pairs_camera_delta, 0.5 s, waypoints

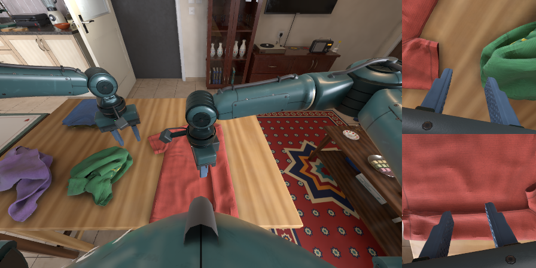R 0 97 449, 0 71 71, -25 -69 68, 44. L -248 19 515, 0 70 71, -92 27 -27, 45. Base. Head 0 45. Camera 1280, 0 -71 -71

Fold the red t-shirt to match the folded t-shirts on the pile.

R: position x=-24 y=+44 z=-43 rotation rx=+0.1 ry=-22.7 rz=-22.9 | L: position x=+9 y=-25 z=+31 rotation rx=+0.3 ry=-2.3 rz=-2.4 | base forward=+0 left=+0 turn_left=+0.0
